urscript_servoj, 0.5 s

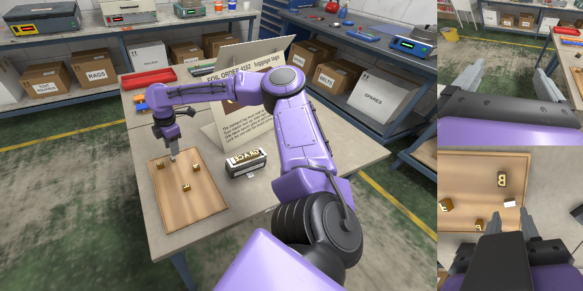R joints 115 54 54 89 -47 -90 -22, 551 -334 939, 0 1 -100, 97 -23 0, 38. L joints 148 113 77 141 -68 -76 -149, 422 333 1236, 89 -29 -34, -35 -93 -12, 94. Torso joints 740. Base. Head -50 46. Camera 102 -62 1458, 45 -54 -71, -77 -64 0
servoj([2.0153, 0.9343, 0.9411, 1.5455, -0.8246, -1.5757, -0.3792]) # right
rq_move(151) # right
servoj([2.5849, 1.9793, 1.3406, 2.4574, -1.1882, -1.3304, -2.5970]) # left
rq_move(0) # left
set_torso([0.740])
set_base([0.000, 0.000, 0.0000])
set_head([-0.8719, 0.7942])

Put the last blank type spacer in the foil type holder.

servoj([1.9891, 0.9379, 0.9341, 1.5451, -0.8558, -1.5329, -0.3933]) # right
servoj([2.5850, 1.9781, 1.3401, 2.4573, -1.1889, -1.3297, -2.5964]) # left
set_base([0.000, 0.000, 0.0003])
